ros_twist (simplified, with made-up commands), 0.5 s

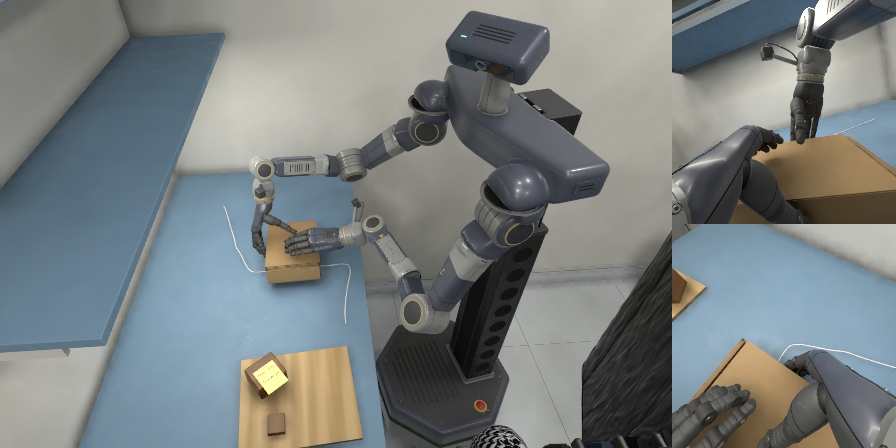R 556 -184 80, -52 39 -76, 84 9 -53, 96, tips 15 -12 123, 21 104 125, 4 105 125, -13 107 121, -28 104 102. L 480 -150 78, 52 -39 -76, -84 -9 -53, 96, tips 15 14 122, 21 -106 124, 4 -106 125, -12 -107 122, -28 -103 103. Base. Camera 576 809 1026, -15 -73 -67, -97 23 -3

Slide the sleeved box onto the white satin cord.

right_twist: {linear: {x: 0.043, y: 0.083, z: -0.020}, angular: {x: 0.00, y: -0.01, z: 0.02}}
right_gripper: {position: 0.087}
right_thumb: {thumb_x: 0.000, thumb_y: 0.000, thumb_z: 0.000}
right_index: {index_x: -0.002, index_y: 0.002, index_z: -0.002}
right_middle: {middle_x: 0.000, middle_y: 0.001, middle_z: -0.002}
right_ring: {ring_x: 0.000, ring_y: 0.000, ring_z: 0.000}
right_little: {little_x: 0.000, little_y: 0.000, little_z: 0.000}
left_twist: {linear: {x: 0.041, y: 0.081, z: -0.021}, angular: {x: 0.00, y: 0.00, z: 0.00}}
left_gripper: {position: 0.090}
left_thumb: {thumb_x: 0.000, thumb_y: 0.000, thumb_z: 0.000}
left_index: {index_x: 0.000, index_y: 0.000, index_z: 0.000}
left_middle: {middle_x: 0.000, middle_y: 0.000, middle_z: 0.000}
left_ring: {ring_x: 0.000, ring_y: 0.000, ring_z: 0.000}
left_little: {little_x: 0.000, little_y: 0.000, little_z: 0.000}
cmd_vel: {linear: {x: 0.000, y: 0.000}, angular: {z: 0.000}}
